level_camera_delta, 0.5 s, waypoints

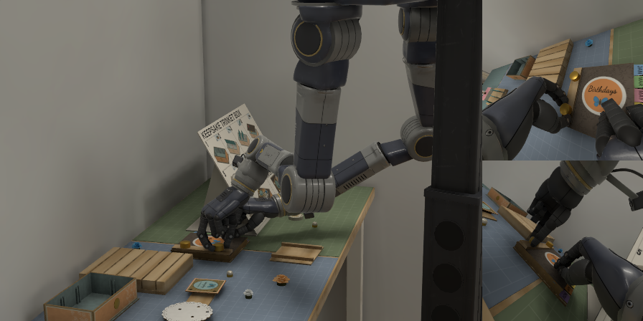R -44 652 1860, -64 75 -17, -73 -66 -18, 0, tips 15 50 121, 25 52 126, 7 54 127, -10 41 61, -22 40 56. L -67 638 1774, 0 100 0, 93 0 37, 23, tips 14 -28 124, 24 -66 125, 7 -67 125, -10 -43 56, -22 -42 51. Base. Camera 678, -1 24 97, 100 2 0

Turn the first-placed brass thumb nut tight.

R502509501501500498500t501497501i498493498m499492496r500500500l500500500 L500500502499438500501t501500500i500499500m500500500r500503505l500501502
